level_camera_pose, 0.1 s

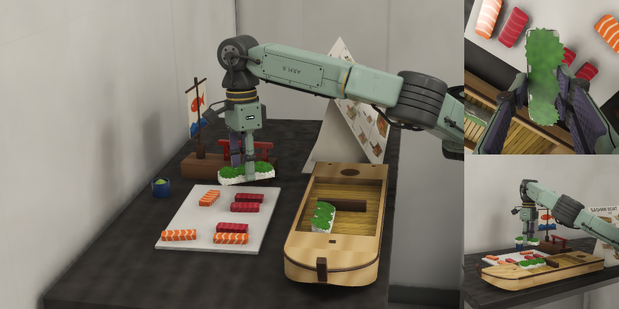R 3 536 1381, 1 100 -8, -35 8 93, 34. Base. Camera 652, -2 34 94, 100 5 0
R501634595501600492465508593034 B500500500

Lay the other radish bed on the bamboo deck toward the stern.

R516632597504600496434506575032
